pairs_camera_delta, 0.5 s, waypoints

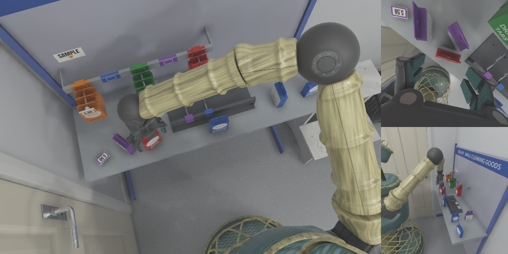R -141 31 1027, 5 34 94, 76 -62 18, 90. Camera 1115, -5 -34 -94

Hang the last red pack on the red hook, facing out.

position x=+6 y=+17 z=+62 rotation rx=+0.7 ry=-0.8 rz=+0.8
